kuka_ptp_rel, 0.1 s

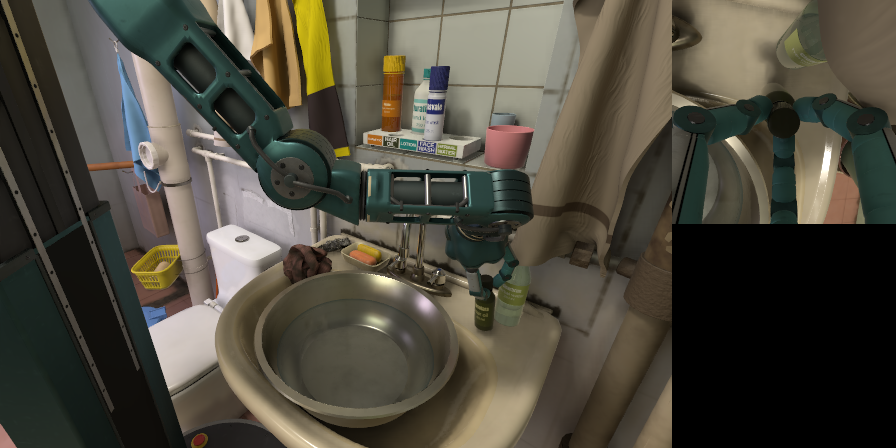R joints 7 32 57 47 -93 48, 614 51 213, 41 20 -89, 43 -90 0, 19, tips 0 -19 153, 15 8 152, -15 9 152. Torso joints 781. Base. Camera 331 -455 577, 1 91 -42, 100 -2 -1

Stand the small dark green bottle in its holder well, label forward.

PTP_REL {A1 0.93, A2 -2.34, A3 7.19, A4 0.33, A5 -4.36, A6 3.25}
GRIP(4.4)
